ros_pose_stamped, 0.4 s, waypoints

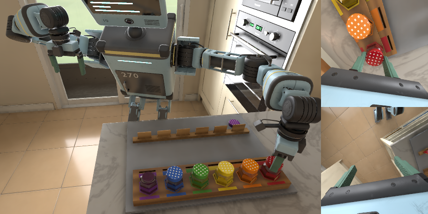R 360 -223 255, 0 0 -100, 0 100 0, 110. L 555 581 100, 0 0 -100, -95 32 0, 48. Base. Camera 1033 298 608, -80 -16 -58, -19 98 0
right_pose: {position: {x: 0.3598, y: -0.2229, z: 0.2545}, orientation: {x: 0.000, y: -1.000, z: 0.000, w: 0.000}}
right_gripper: {position: 0.1100}
left_pose: {position: {x: 0.5549, y: 0.5810, z: 0.0996}, orientation: {x: -0.582, y: 0.813, z: 0.000, w: 0.001}}
left_gripper: {position: 0.0479}
base: {forward: 0.0000, left: 0.0000, turn_left: 0.000}

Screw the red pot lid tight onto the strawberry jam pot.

right_pose: {position: {x: 0.3598, y: -0.2226, z: 0.2547}, orientation: {x: 0.000, y: -1.000, z: 0.000, w: 0.000}}
left_pose: {position: {x: 0.5556, y: 0.5808, z: 0.0982}, orientation: {x: -0.191, y: 0.982, z: 0.000, w: 0.001}}
left_gripper: {position: 0.0376}
base: {forward: -0.0001, left: 0.0001, turn_left: 0.000}
